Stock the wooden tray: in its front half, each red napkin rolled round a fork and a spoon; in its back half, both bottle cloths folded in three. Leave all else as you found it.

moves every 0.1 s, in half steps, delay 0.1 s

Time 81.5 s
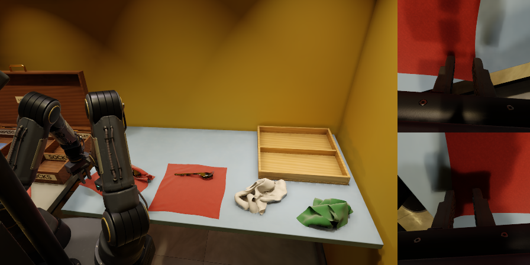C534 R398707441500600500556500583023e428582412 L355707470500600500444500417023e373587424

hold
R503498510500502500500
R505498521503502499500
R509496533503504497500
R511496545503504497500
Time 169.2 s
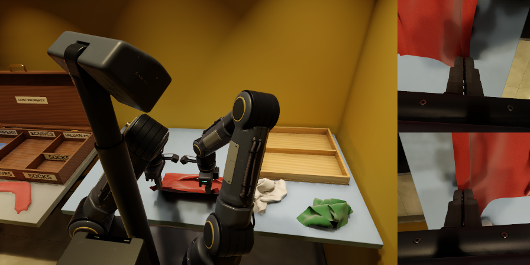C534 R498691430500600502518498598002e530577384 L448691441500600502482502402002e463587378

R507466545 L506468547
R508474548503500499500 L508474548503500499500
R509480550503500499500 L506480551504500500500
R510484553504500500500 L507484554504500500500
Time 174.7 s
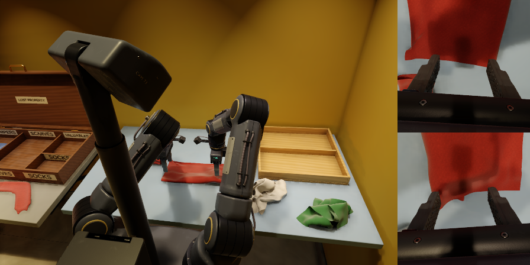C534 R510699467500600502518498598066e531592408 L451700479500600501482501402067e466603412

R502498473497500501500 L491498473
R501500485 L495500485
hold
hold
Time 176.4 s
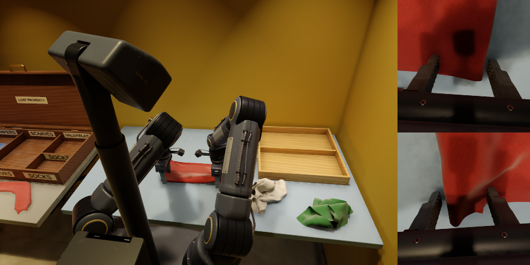C534 R510712461500600500518500598060e530595412 L449712473500600500482500402064e467606413

L499500497
hold
R501500498500500500495 L499500497500500500495
hold
hold
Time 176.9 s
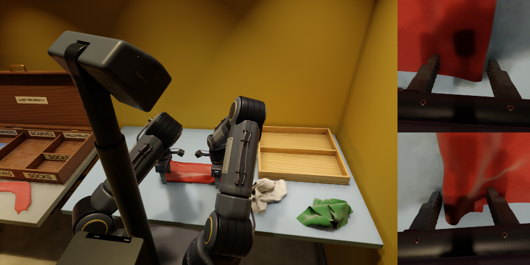C534 R511712461500600500518500598060e530595412 L449712473500600500482500402064e467606413

R498500499
hold
R499500497500500500497 L498500499500500500495
hold
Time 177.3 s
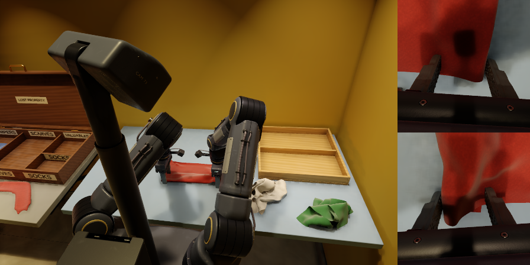C534 R510712461500600500518500598052e530595412 L449712473500600500482500402054e467606413

L499500497500500500497
hold
hold
R499500497500500500495 L500500500500500500495
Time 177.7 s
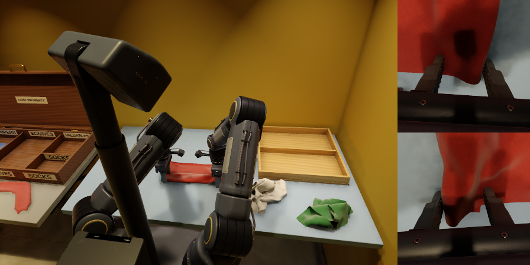C534 R510712461500600500518500598052e530595412 L449712473500600501482501402051e468606413

hold
R498500499500500500496 L499500497498500499497
hold
hold
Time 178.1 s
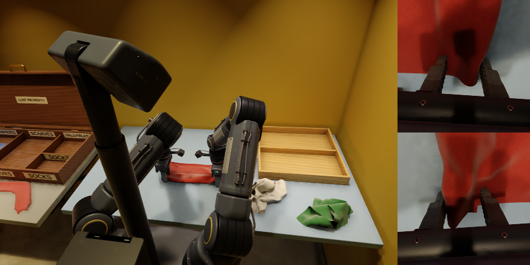C534 R510712461500600501518499598043e530595412 L449712473500600500482500402043e467606413

hold
R499500497500500500495 L498500499500500500495
hold
R501500498498500499497 L499500497500500500497
hold
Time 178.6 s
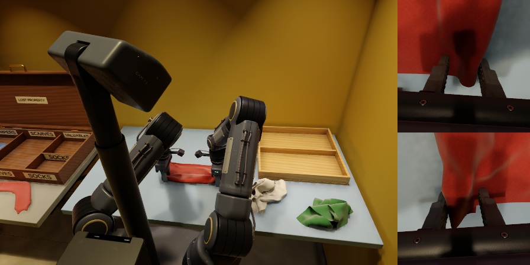C534 R510712461500600501518499598038e530595412 L449712473500600500482500402038e467606413

hold
hold
R499500497500500500495 L498500499500500500495
hold
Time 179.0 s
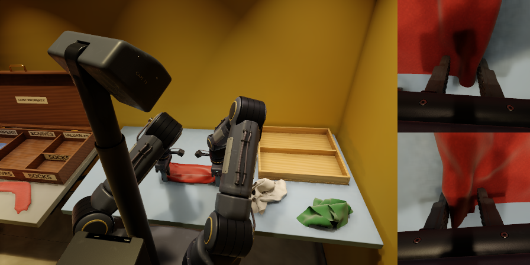C534 R510712461500600500518500598030e530595412 L449712473500600500481500402030e467606413

R498500499500500500497 L498500499500498500497
hold
hold
hold
R501500498500500500495 L499500497500500500495
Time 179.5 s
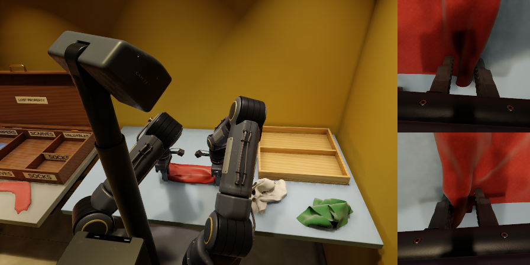C534 R510712461500600500518500598027e530595412 L449712473500600500482500402027e467606413

hold
R499500497500500500497 L499500497500500500497
hold
R498500499500500500495 L498500499500500500495
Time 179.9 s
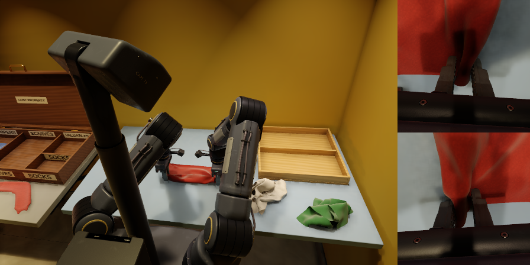C534 R510712461500600500518500598020e531595412 L449712473500600500482500402020e467606413

hold
R501500498500500500496 L499500497500500500496
hold
hold
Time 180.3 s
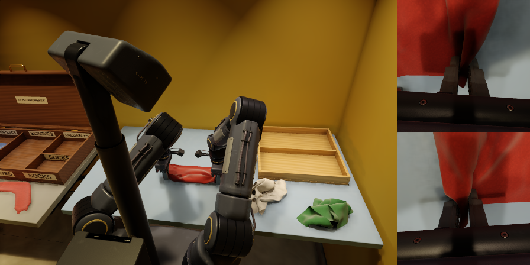C534 R510712461500600500518500598011e531595412 L449712473500600500482500402011e467606413

R498500499500500500497 L500500500500500500497
R498500499500500500497 L500500500500500500497
R499500497500500500497 L498500499500500500497
hold
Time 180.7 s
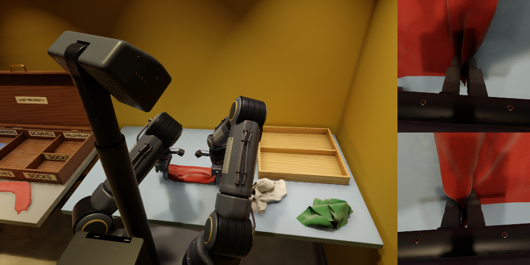C534 R510712461500600500518500598007e531595412 L449712473500600500482500402008e467606413

hold
R500500500
R500500500501500498504
hold
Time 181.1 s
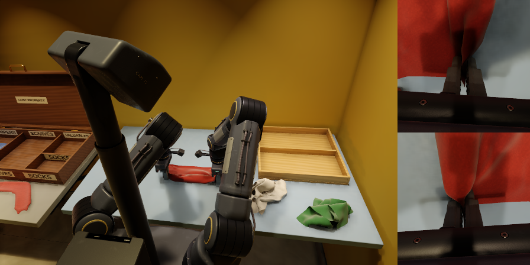C534 R510712461500600500518500598003e531595412 L449712473500600500482500402007e467606413

hold
hold
R498500499500500500497
hold
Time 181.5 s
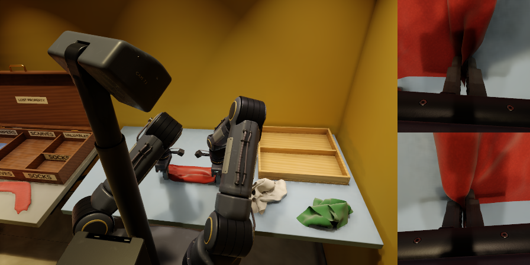C534 R510712461500600500518500598005e530595412 L449712473500600500482500402007e467606413

hold
R499500497500500500504
hold
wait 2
R500500500500500500504
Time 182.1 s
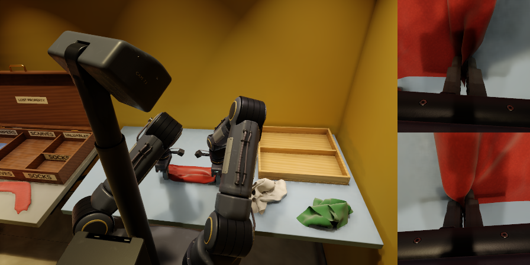C534 R510712461500600500518500598003e530595412 L449712473500600500482500402007e467606413

hold
hold
hold
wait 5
R499494497 L499494497
